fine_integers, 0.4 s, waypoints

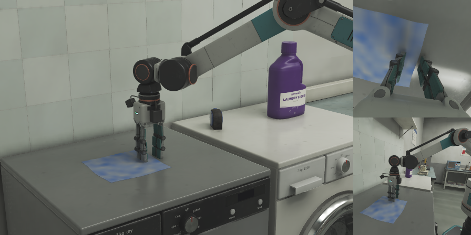R 808 -269 21, 1 1 -100, -73 -69 -2, 41. Camera 479 1189 552, 16 -95 -27, -99 -16 -1
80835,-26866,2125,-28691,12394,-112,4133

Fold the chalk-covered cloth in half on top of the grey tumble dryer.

81864,-25983,1470,-28730,12380,-60,2406
